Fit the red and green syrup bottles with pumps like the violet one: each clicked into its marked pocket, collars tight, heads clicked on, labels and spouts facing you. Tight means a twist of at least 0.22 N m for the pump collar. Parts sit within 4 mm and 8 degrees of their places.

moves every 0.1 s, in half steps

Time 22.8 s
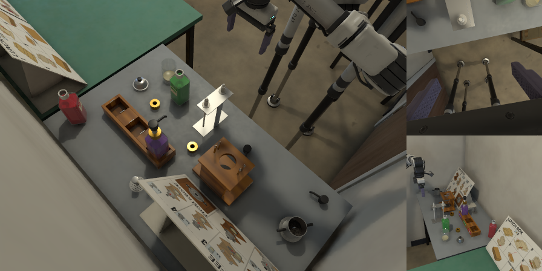C563 R545646399500600500427499569110e616614349

hold
B504498500
B514494500
B527488500
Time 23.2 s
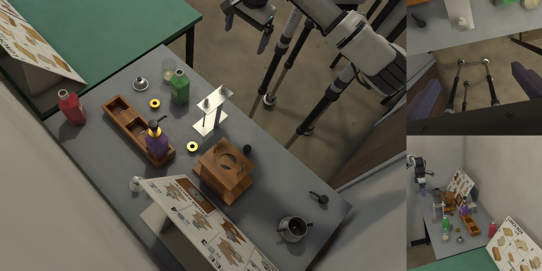C563 R543645397499600500427499569110e614614348

B540482500
B550477500
B556475500
B558475500
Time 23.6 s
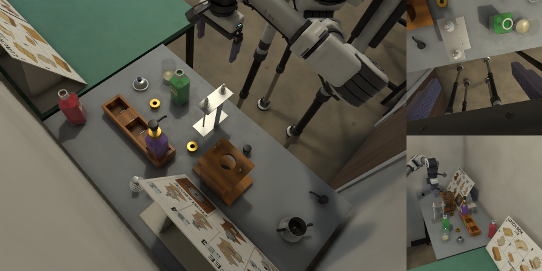C563 R521646389500600500427499569110e595614340

B555476500
B549478500
B539482500
B526488500
